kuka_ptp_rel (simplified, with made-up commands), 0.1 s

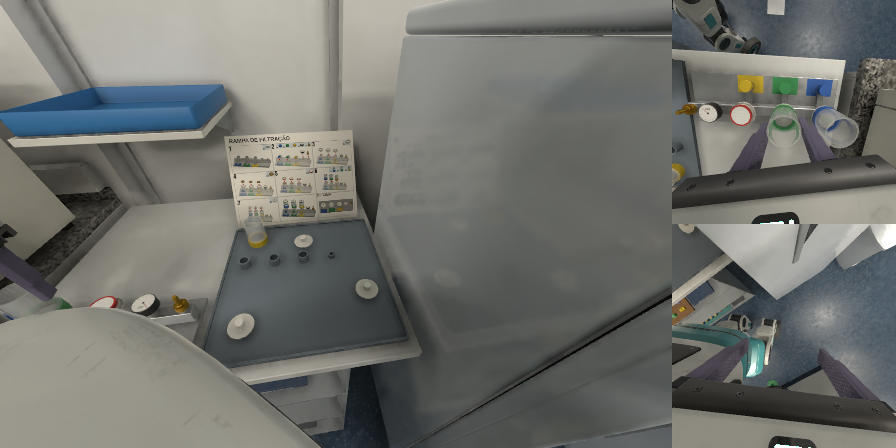R joints -9 113 71 140 153 -103 75, 160 -243 1179, 0 0 -100, 0 -100 0, 128. L joints 89 143 -81 105 92 -98 -166, 38 644 1011, 0 1 -100, -78 62 0, 55. Torso joints 394. Base. Head 31 40. Camera 142 44 1373, 65 40 -64, 52 -85 0

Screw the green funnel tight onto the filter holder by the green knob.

R: PTP_REL {A1 0.02, A2 -0.06, A3 0.01, A4 0.02, A5 0.01, A6 -0.03, A7 0.01}
L: PTP_REL {A1 0.11, A2 0.08, A3 0.02, A4 -0.29, A5 0.17, A6 -0.01, A7 -0.42}
L: GRIP(64.7)
